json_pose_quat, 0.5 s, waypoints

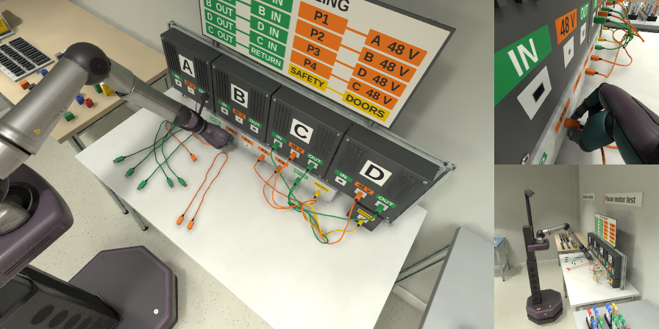R 717 -122 851, 57 -2 -82, -3 -100 0, 5, tips 13 31 124, 16 56 126, 6 45 63, -10 43 56, -22 42 51. Base. Camera 145 -603 1760, 47 32 -83, 60 -80 3
{"arm": {"position": [0.717, -0.122, 0.851], "rotation": [0.004, 0.954, -0.013, 0.300], "gripper": 0.005, "thumb": [0.013, 0.031, 0.124], "index": [0.016, 0.056, 0.126], "middle": [0.006, 0.045, 0.063], "ring": [-0.010, 0.043, 0.056], "little": [-0.022, 0.042, 0.051]}, "base": [0.000, 0.000, 0.000]}

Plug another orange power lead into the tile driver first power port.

{"arm": {"position": [0.691, -0.119, 0.872], "rotation": [0.003, 0.953, -0.011, 0.302], "gripper": 0.019, "thumb": [0.014, 0.024, 0.124], "index": [0.015, 0.069, 0.125], "middle": [0.007, 0.044, 0.069], "ring": [-0.010, 0.041, 0.062], "little": [-0.021, 0.039, 0.055]}}
